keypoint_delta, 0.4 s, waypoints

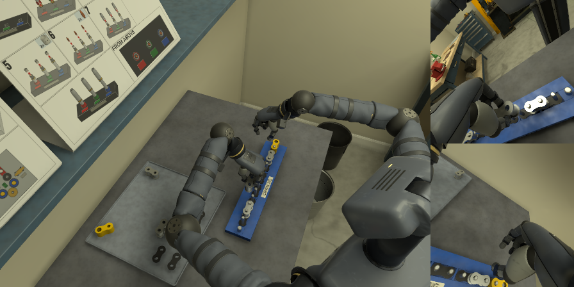R 182 892 866, 0 100 0, -83 0 56, 17, tips 15 24 124, 15 69 125, 7 44 74, -10 40 66, -22 39 60. L 129 939 686, 3 100 2, -96 3 29, 1, tips 15 -33 123, 16 -53 126, 6 -45 63, -10 -43 56, -22 -42 51. Base. Camera 1056, 1 74 68, 100 -1 0

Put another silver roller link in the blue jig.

R500500500504500498496500503t500500500i500500500m500500499r500501500l500500500 L520537504506500501496500501t501491498i501508497m500500500r500500500l500500500 B500500500
